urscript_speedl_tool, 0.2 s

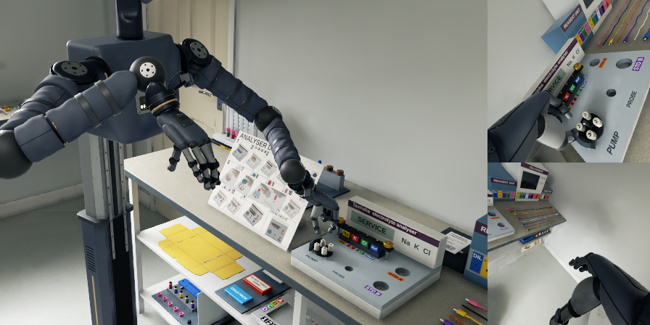R -93 435 972, 0 100 0, 82 0 -57, 96, tips 15 -12 123, 21 106 124, 4 106 125, -13 107 122, -28 104 102. L 268 777 1345, 2 100 1, -98 2 -19, 11, tips 16 -28 124, 16 -65 126, 7 -43 70, -10 -41 60, -22 -40 55. Base. Camera 894, 1 39 92, 100 -3 0

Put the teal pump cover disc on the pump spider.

speedl(in_tool([0.000, 0.000, 0.000, 0.00, 0.00, 0.00]), a=5) # right
rq_move(0) # right
set_thumb([0.000, 0.000, 0.000]) # right
set_index([0.000, 0.000, 0.000]) # right
set_middle([0.000, 0.000, 0.000]) # right
set_ring([0.000, 0.000, 0.000]) # right
set_little([0.000, 0.000, 0.000]) # right
speedl(in_tool([-0.002, 0.001, -0.007, 0.00, 0.00, 0.00]), a=5) # left
rq_move(226) # left
set_thumb([0.000, 0.000, 0.000]) # left
set_index([0.000, 0.000, 0.000]) # left
set_middle([-0.005, 0.007, 0.011]) # left
set_ring([0.000, -0.006, 0.004]) # left
set_little([0.000, -0.007, -0.002]) # left
set_base([0.000, 0.000, 0.00])
